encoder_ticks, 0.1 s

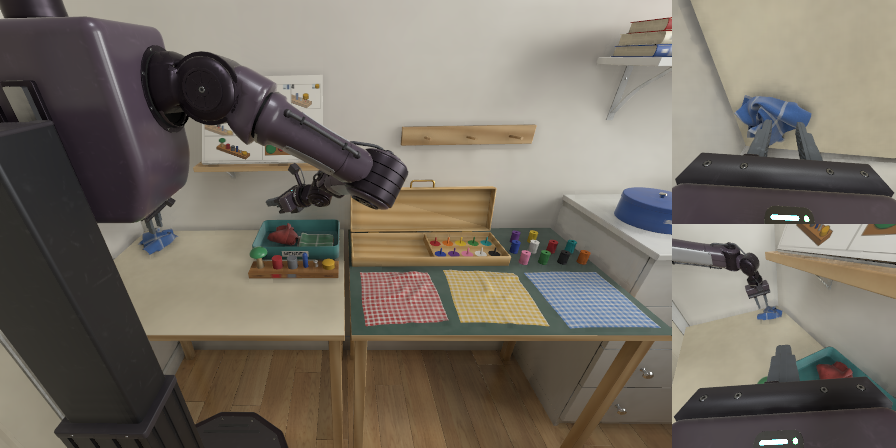R joints -6 61 -22 102 -29 26 29, 461 -185 1066, 43 84 -34, 90 -43 7, 0. L joints 23 19 -13 64 -32 -69 -61, 583 313 907, 20 18 -96, -97 18 -17, 33. Torso joints 938. Base. Camera -451 -429 1482, 88 3 -48, 2 -100 -2
1979,2742,1803,3209,1713,2343,2378,0,2305,2266,1902,2771,1687,1260,1353,33,938,0,0,2048

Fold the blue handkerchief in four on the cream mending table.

1975,2745,1808,3216,1713,2341,2383,0,2300,2260,1915,2780,1700,1250,1333,33,930,0,0,2048
